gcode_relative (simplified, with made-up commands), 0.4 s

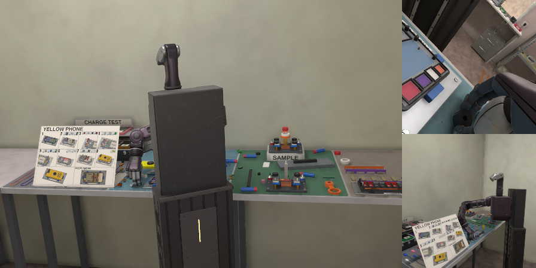R 311 117 12, 0 0 -100, -91 41 0, 18, tips 12 23 104, 20 55 105, 5 54 105, -8 33 52, -17 33 47. Base. Camera -1374 381 669, 92 -31 -26, -33 -94 -5

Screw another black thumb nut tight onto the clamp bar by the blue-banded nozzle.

G91 G1 X10.4 Y-20.7 Z29.6 A0.0 B0.1 C-4.3 S4.0
M100 (thumb) -0.4 -4.6 1.1
M100 (index) 0.4 3.1 1.0
M100 (middle) 0.2 2.8 1.4
M100 (ring) 0.1 0.9 -2.1
M100 (little) -0.6 1.0 -2.1
